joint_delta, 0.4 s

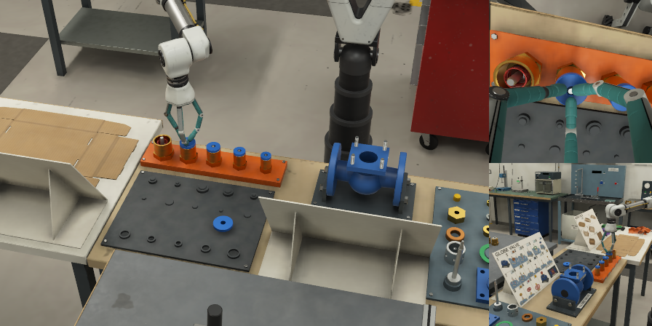R joints 75 86 -90 122 82 -76 -33, 411 -441 87, -1 4 -100, 34 94 4, 9, tips 0 -12 197, 8 5 198, -9 6 198. Torso joints 385. Base. Camera 2029 156 1445, -74 -19 -65, -24 97 -2

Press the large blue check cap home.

R488493489487497519494506t500519494i479487490m524486490 T499 B500500500
